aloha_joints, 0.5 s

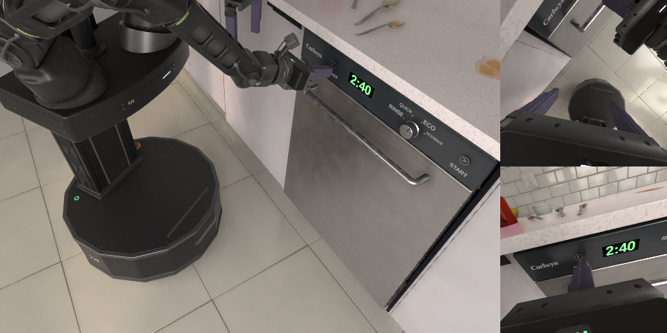R joints -14 56 14 106 -36 -31 -10, 560 240 820, 47 82 -34, 87 -50 0, 0. L joints -15 -9 -8 137 -25 57 22, 332 215 864, 0 0 -100, 0 -100 0, 110. Torso joints 445. Camera 775 -555 1340, -32 59 -74, 87 49 1
[-0.262, -0.160, -0.139, 2.395, -0.444, 0.999, 0.386, 1.00, -0.240, 0.973, 0.239, 1.846, -0.636, -0.545, -0.173, 0.00, 0.445]

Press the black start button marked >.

[-0.263, -0.163, -0.138, 2.396, -0.444, 1.001, 0.386, 1.00, -0.128, 0.900, 0.176, 1.882, -0.590, -0.608, -0.182, 0.50, 0.445]
